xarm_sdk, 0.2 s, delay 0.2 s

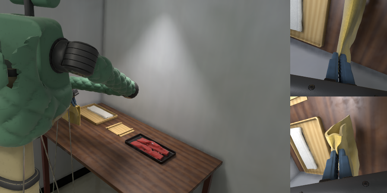R 640 189 195, 33 -13 -94, -87 34 -35, 5. L 703 345 195, 33 -11 -94, -87 34 -35, 4. Base. Camera -816 -844 957, 89 30 -35, 35 -93 9
right.set_servo_cartesian([639.8, 188.9, 194.6, -159.4, 0.0, -111.2])
right.set_gripper_position(35)
left.set_servo_cartesian([703.0, 345.2, 194.8, -159.5, 0.9, -111.2])
left.set_gripper_position(30)
base.move(0.0, 0.0, 0.0)

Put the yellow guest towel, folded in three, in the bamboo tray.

right.set_servo_cartesian([681.9, 169.3, 219.3, -155.5, -0.1, -111.2])
right.set_gripper_position(20)
left.set_servo_cartesian([744.1, 326.6, 219.3, -155.5, 1.0, -111.1])
left.set_gripper_position(14)
